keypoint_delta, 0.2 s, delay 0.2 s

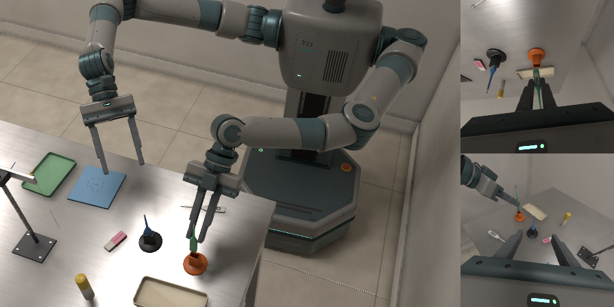R -252 900 723, 28 59 -76, -94 0 -35, 77. L -67 962 562, -28 72 -63, 93 6 -35, 18. Camera 1081, 1 76 65, 100 -1 0

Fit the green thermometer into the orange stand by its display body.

R500500500 L500506497484497505518502494
